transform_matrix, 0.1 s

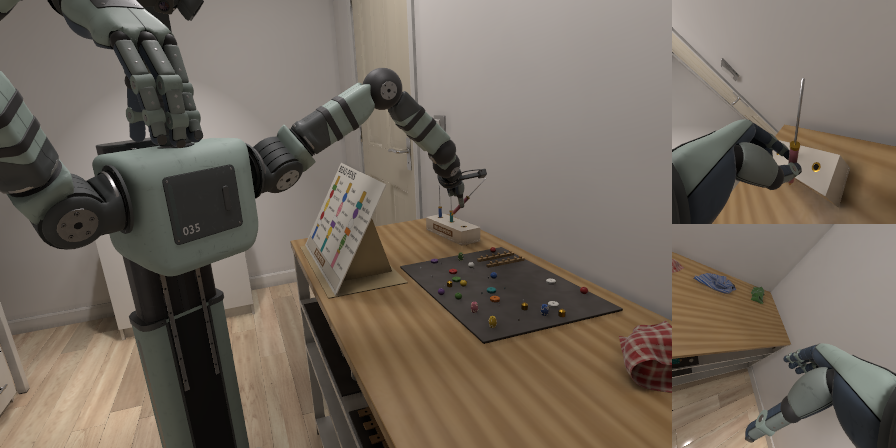R 516 -220 467, 0 0 -100, 100 0 0, 81, tips 13 -10 103, 18 89 104, 3 90 105, -11 90 102. L 217 766 137, 4 31 -95, 57 -79 -24, 1, tips 13 -30 104, 14 -48 105, 5 -38 53, -8 -36 47. Base. Camera 886 -377 482, -70 65 -28, 70 71 -9
right matrix: 0.001 1.000 -0.002 0.516 1.000 -0.001 -0.001 -0.220 -0.001 -0.002 -1.000 0.467; gripper: 0.081; thumb: 0.013 -0.010 0.103; index: 0.018 0.089 0.104; middle: 0.003 0.090 0.105; ring: -0.011 0.090 0.102
left matrix: 0.823 0.567 0.036 0.217 0.530 -0.788 0.312 0.766 0.205 -0.238 -0.949 0.137; gripper: 0.001; thumb: 0.013 -0.030 0.104; index: 0.014 -0.048 0.105; middle: 0.005 -0.038 0.053; ring: -0.008 -0.036 0.047
base: 0.000 0.000 0.000

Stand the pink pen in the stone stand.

right matrix: 0.001 1.000 -0.001 0.517 1.000 -0.001 0.000 -0.220 0.000 -0.001 -1.000 0.467
left matrix: 0.725 0.682 0.095 0.205 0.617 -0.705 0.351 0.779 0.306 -0.197 -0.932 0.139; gripper: 0.000; thumb: 0.014 -0.040 0.101; index: 0.015 -0.038 0.102
